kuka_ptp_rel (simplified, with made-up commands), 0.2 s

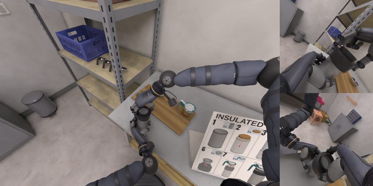R joints 98 36 -114 108 -62 39 134, 431 -38 132, 0 0 -100, -16 99 0, 69, tips 15 5 125, 23 90 126, 5 89 125, -10 43 56, -22 42 51. L joints 3 6 -69 98 104 83 -11, 424 -36 50, 89 -41 -19, -42 -91 0, 63, tips 15 -9 124, 21 -87 125, 4 -87 125, -13 -86 122, -28 -82 109. Torso joints 756. Camera 129 -4 616, 67 -3 -74, -5 -100 0

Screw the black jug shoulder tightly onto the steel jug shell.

R: PTP_REL {A1 4.79, A2 0.09, A3 -6.23, A4 4.19, A5 -7.45, A6 -8.76, A7 16.54}
R: GRIP(54.5)
L: PTP_REL {A1 -0.54, A2 -3.05, A3 0.85, A4 -2.51, A5 -1.57, A6 2.99, A7 0.61}
L: GRIP(48.4)
